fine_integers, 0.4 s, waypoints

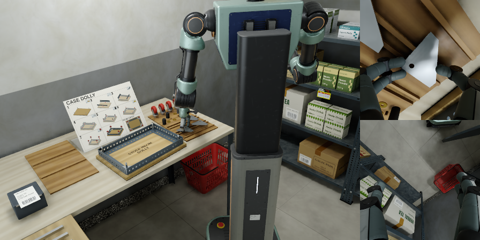R 513 -301 221, 0 0 -100, 0 100 0, 126, tips 0 -75 146, 12 74 147, -12 74 147. L 365 306 17, -1 1 -100, -97 25 1, 49, tips 0 35 132, 12 -31 131, -12 -31 131. Base. Camera -1214 288 895, 89 2 -46, 0 -100 -6
51346,-30117,22108,0,-31400,-9,12610,0,-7492,14557,1152,7368,14672,-1151,7368,14672,36545,30599,1733,19228,-24772,-203,4875,0,3491,13155,1152,-3128,13107,-1152,-3060,13092,0,0,0

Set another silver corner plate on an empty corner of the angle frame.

51433,-30023,22096,1,-31406,-5,12610,0,-7487,14560,1152,7360,14675,-1151,7360,14675,36611,30594,2131,19368,-24655,-174,3377,0,3064,13082,1152,-2764,12995,-1152,-2745,12979,-9,-8,-2
